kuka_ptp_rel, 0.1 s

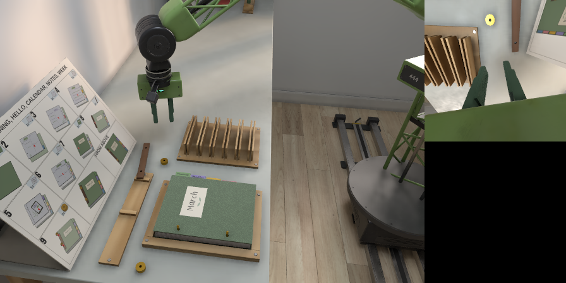R joints 9 58 64 0 57 97, 1071 -163 89, 0 0 -100, 96 -29 0, 32. Torso joints 634. Base. Camera 1276 592 659, -33 -69 -64, -91 42 1

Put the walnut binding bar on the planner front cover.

PTP_REL {A1 -0.01, A2 0.04, A3 -0.05, A4 -0.01, A5 0.03, A6 0.02}
SET_base({forward 14.2, left 22.7, turn_left -0.87})
